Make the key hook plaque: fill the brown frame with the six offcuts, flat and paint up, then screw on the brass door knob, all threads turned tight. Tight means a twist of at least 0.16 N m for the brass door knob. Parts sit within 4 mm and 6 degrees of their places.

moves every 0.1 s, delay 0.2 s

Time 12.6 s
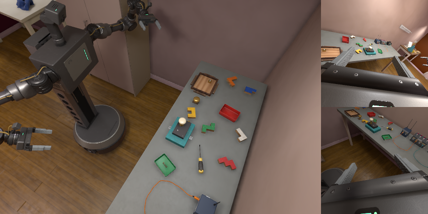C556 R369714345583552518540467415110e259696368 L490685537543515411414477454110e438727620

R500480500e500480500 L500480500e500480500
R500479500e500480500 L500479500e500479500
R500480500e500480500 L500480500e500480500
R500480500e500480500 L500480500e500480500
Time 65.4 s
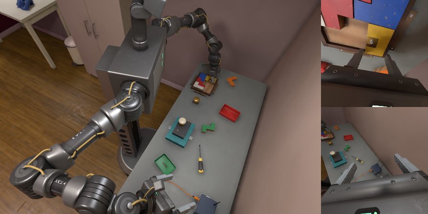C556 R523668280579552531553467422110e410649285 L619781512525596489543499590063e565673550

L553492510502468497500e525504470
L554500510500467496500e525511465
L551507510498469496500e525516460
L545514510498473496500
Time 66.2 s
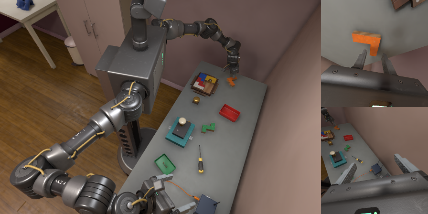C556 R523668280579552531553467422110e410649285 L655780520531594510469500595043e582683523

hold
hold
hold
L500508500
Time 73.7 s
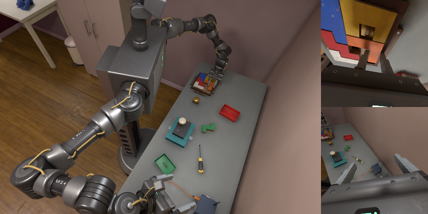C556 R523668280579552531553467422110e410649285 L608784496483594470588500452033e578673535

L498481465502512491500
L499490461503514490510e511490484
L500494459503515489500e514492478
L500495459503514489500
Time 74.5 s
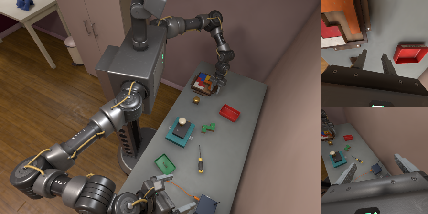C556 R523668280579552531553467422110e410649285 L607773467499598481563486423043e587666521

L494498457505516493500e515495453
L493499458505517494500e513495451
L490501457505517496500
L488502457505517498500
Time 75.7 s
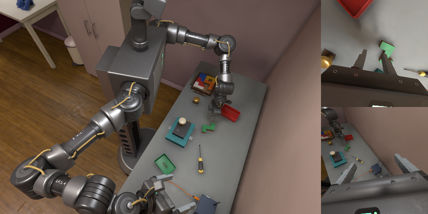C556 R523668280579552531553467422110e410649285 L593776413501600497492497400043e591668460

L496515485501506500500e491519485
L499512494
L500506499500501500500
hold
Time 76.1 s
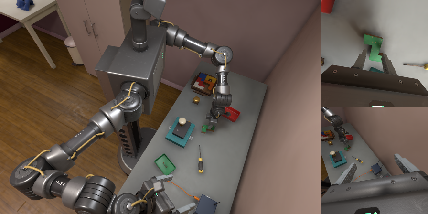C556 R523669280579552531553467422110e410649285 L590783403500600500478500402043e587675451

hold
hold
L500505500
L500511501
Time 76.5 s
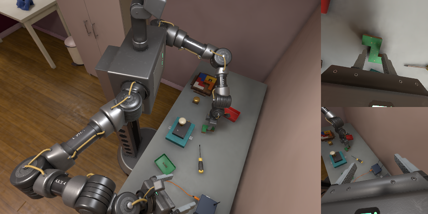C556 R523669280579552531553467422110e410649285 L590783403500600500478500403043e587676451

L500513501
L500511501
hold
hold
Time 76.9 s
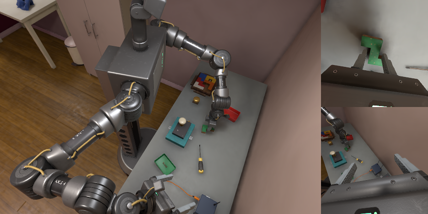C556 R523668280579552531553467422110e410649285 L590788403500600500478500403043e586679450

L500500500
L500500500500500500471
hold
hold
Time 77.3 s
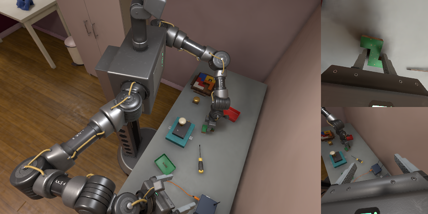C556 R523669280579552531553467422110e410649285 L590788403500600500478500403043e586680450

hold
hold
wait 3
L500490501
L500479502
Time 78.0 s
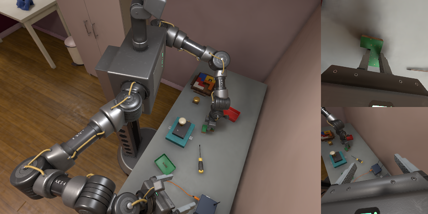C556 R523669280579552531553467422110e410649285 L590788403500600500478500403026e586680450

L501467507500497500500
L501460515500494500500
L503463528500488499500
L505473540499484499500
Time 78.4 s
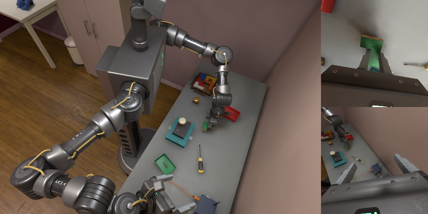C556 R523669280579552531553467422110e410649285 L590776406500600500482500402026e590671456

L505484546499481499500e511485549
L506490548499481499500
L505495547499481499500
L505496547499480499500
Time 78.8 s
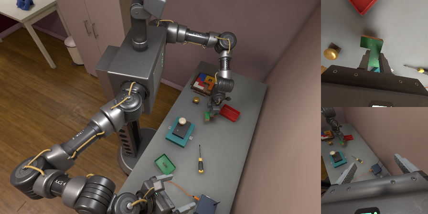C556 R523668280579552531553467422110e410649285 L592768424503600499507499400026e594664475

L505497547500481500500
L505498547500481500500
L505499546499481500500e494497545
L504500546499481500500e492496544
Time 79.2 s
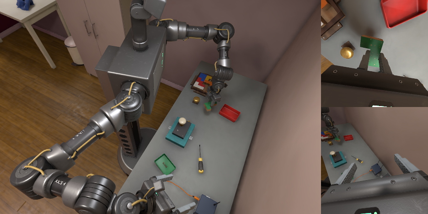C556 R523669280579552531553467422110e410649285 L594766444504600499535497406026e594664496

L504502547500481501500
L504503547500481502500
L504504547500481502500
L505504546500481502500
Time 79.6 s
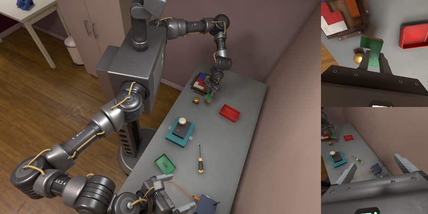C556 R523668280579552531553467422110e410649285 L596767464503600499560497420026e589663515

L504506546501481502500
L504509545501482502500e484500531
L504515541501483501500
L503520534500486501500
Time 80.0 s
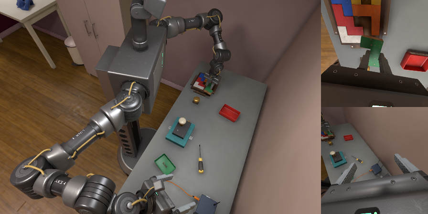C556 R523668280579552531553467422110e410649285 L598770483500600500580500440026e582664530

L501521522500491500500
L501517510500496500500
L501510503
hold
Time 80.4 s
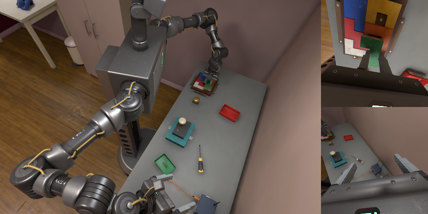C556 R523668280579552531553467422110e410649285 L598778493500600500588500452026e578669535

hold
hold
L500500500
L499502500
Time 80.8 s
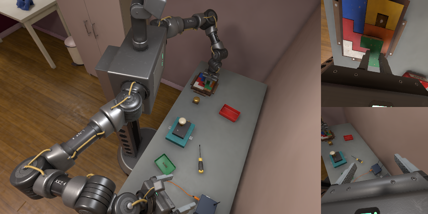C556 R523669280579552531553467422110e410649285 L598779493499600500588500452026e579669535

L499504499
L499505499
L500505500
L500505500
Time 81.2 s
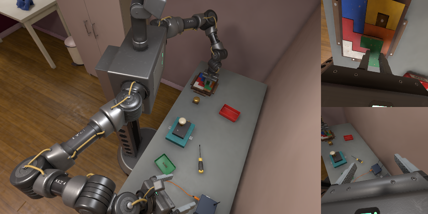C556 R523668280579552531553467422110e410649285 L598780493499600500588500452026e579670535

L500505500
L500506500
L500506500
L500505500
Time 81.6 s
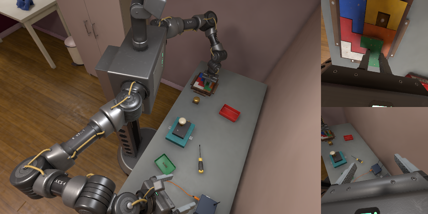C556 R523668280579552531553467422110e410649285 L598783493499600500588500452026e579672534

L500505500
L500505500
L500505500
hold
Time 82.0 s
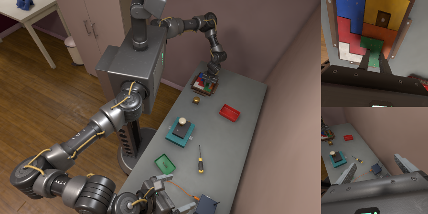C556 R523669280579552531553467422110e410649285 L598785493499600500588501452026e579673533

hold
hold
L500500501500500500510
L500500501500500500508
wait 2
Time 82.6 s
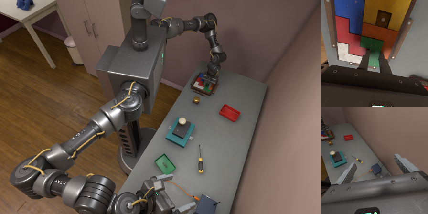C556 R523669280579552531553467422110e410649285 L598786493499600500588500452026e579674533

L500495500
L500485499
L496475495500495500500
L490467487500486499500e501482503
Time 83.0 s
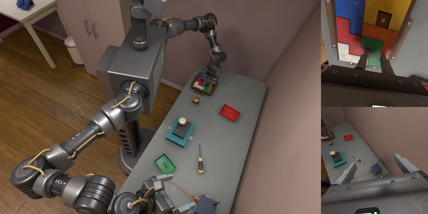C556 R523669280579552531553467422110e410649285 L598785493499600500588500452034e579672534

L484469478500478499500e504484498
L479478471500471500500
L477489467500467500538
L476495465500466500500
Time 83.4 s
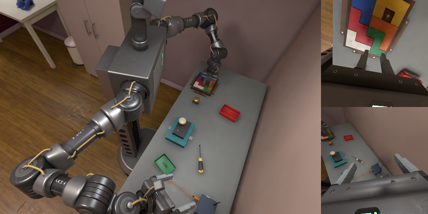C556 R523668280579552531553467422110e410649285 L593772487501600500596499474034e580667534

L476500467500466500500
L475503467500466501500e513511470
L476506468499467501500e512511468
L478509471500470501500e510514470
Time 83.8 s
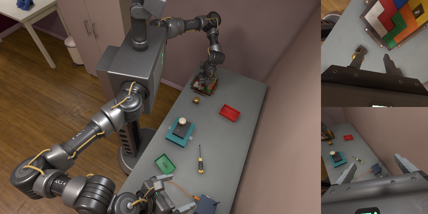C556 R523668280579552531553467422110e410649285 L582771471501600500596499528072e585671523

L482511477500476501500
L488512484500483501500
L494510492500491500500
hold
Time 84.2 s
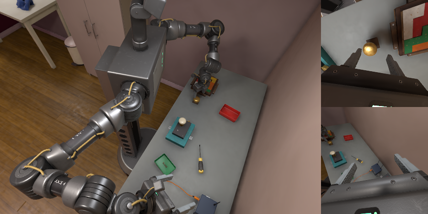C556 R523669280579552531553467422110e410649285 L575775460500600500580500560072e588677512

L500501500
hold
hold
L500507500
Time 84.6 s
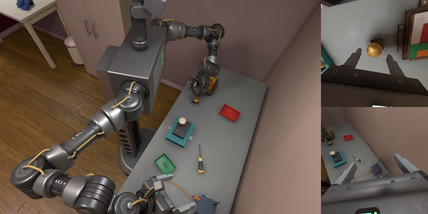C556 R523668280579552531553467422110e410649285 L574776460500600500578500562072e588678511

L500514500500499500500
L500518500
L500519500
L500517501
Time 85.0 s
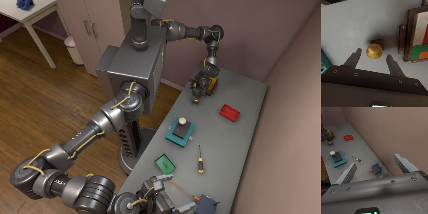C556 R523668280579552531553467422110e410649285 L574782460500600500578500563072e587682511

L500513500
L499507500
hold
L500500500
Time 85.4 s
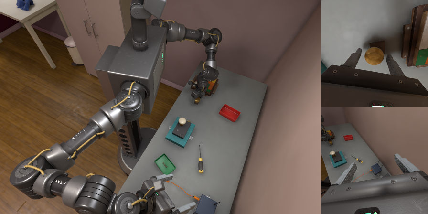C556 R523669280579552531553467422110e410649285 L574787460500600500578500563072e586686511

L500500500499500500465
hold
L500500500500500500500
hold
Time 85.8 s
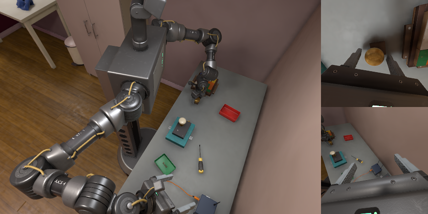C556 R523669280579552531553467422110e410649285 L574787460500600500578500563071e586686511

hold
hold
hold
hold
L500492500
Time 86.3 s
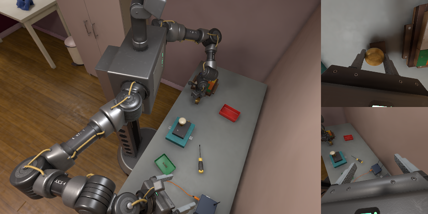C556 R523669280579552531553467422110e410649285 L574787460500600500578500563050e586686511

L501482501
L504472506500498500500e504478507
L508468513500494500500e502474515
L516474524500489500500e496476527
L522484535500485501500e489482536
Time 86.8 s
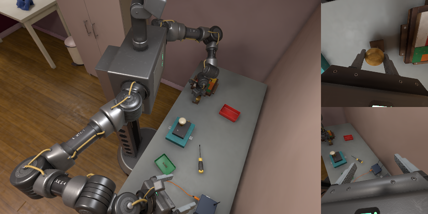C556 R523669280579552531553467422110e410649285 L575779461500600500577500564050e587678515

L526493540500483500500e485487538
L527498540500483500500e484491534
L527500540500483500500e484493530
L526500539500483500500e485493526
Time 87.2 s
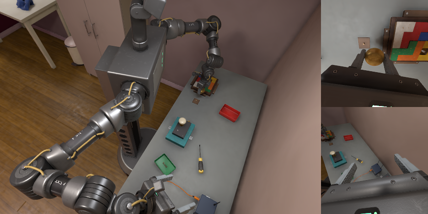C556 R523668280579552531553467422110e410649285 L586773478500600500558500581050e581672530

L526499539500483499500
L526499540501483499500
L525500539500483500500
L525502538500483500500
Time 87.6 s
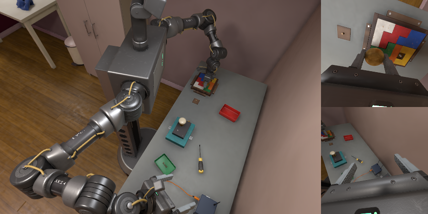C556 R523669280579552531553467422110e410649285 L597773495500600500536500593050e575670540

L523505535500485500500
L520508530501487500500
L514510520501491499500
L507510509500495499500
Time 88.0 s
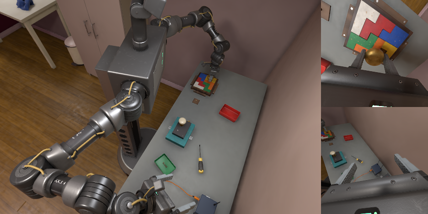C556 R523668280579552531553467422110e410649285 L607775510499600500514500599050e571670544

L502507504
hold
L500499500
hold
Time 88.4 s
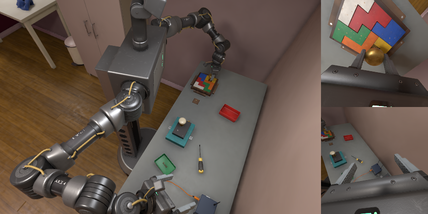C556 R523668280579552531553467422110e410649285 L609778512500600500510500600050e571672544

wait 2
L500500499
L500502499e503499497
L500504500
L500504500
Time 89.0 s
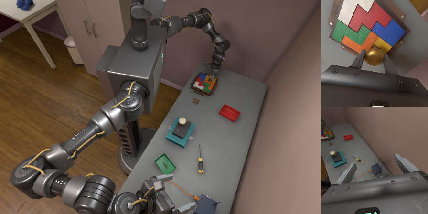C556 R523668280579552531553467422110e410649285 L609779512500600500510500600050e572672544

L500505500
L500504499
L500504500
L500504500
